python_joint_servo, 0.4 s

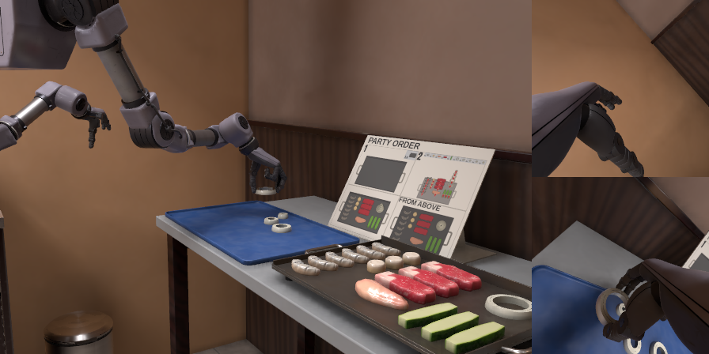R joints 26 3 61 -26 -63 53, 608 -369 941, 0 0 -100, 68 -73 0, 59, tips 15 7 125, 24 81 126, 5 81 125, -12 41 58, -27 39 53. L joints -3 2 125 157 62 -166, 513 237 1088, 39 28 -88, -86 -23 -45, 96, tips 15 12 123, 26 -105 124, 5 -106 125, -16 -106 122, -40 -102 103. Torso joints 622. Base. Camera -834 -1098 1261, 88 45 -17, 45 -89 0
right.servo_j([0.459, 0.049, 1.069, -0.460, -1.105, 0.932])
right.gripper.move(0.059)
right.move_thumb(0.015, 0.007, 0.125)
right.move_index(0.024, 0.081, 0.126)
right.move_middle(0.005, 0.081, 0.125)
right.move_ring(-0.012, 0.041, 0.058)
right.move_little(-0.027, 0.039, 0.053)
left.servo_j([-0.053, 0.033, 2.182, 2.738, 1.081, -2.896])
left.gripper.move(0.096)
left.move_thumb(0.015, 0.012, 0.123)
left.move_index(0.026, -0.105, 0.124)
left.move_middle(0.005, -0.106, 0.125)
left.move_ring(-0.016, -0.106, 0.122)
left.move_little(-0.040, -0.102, 0.103)
torso.move(0.622)
base.move(0.000, 0.000, 0.000)

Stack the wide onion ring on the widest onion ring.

right.servo_j([0.459, 0.053, 1.071, -0.457, -1.105, 0.930])
right.gripper.move(0.044)
right.move_thumb(0.015, 0.014, 0.125)
right.move_index(0.024, 0.079, 0.125)
right.move_middle(0.005, 0.078, 0.125)
right.move_ring(-0.011, 0.041, 0.058)
left.servo_j([-0.056, 0.022, 2.182, 2.732, 1.077, -2.900])
base.move(-0.001, -0.015, -0.019)
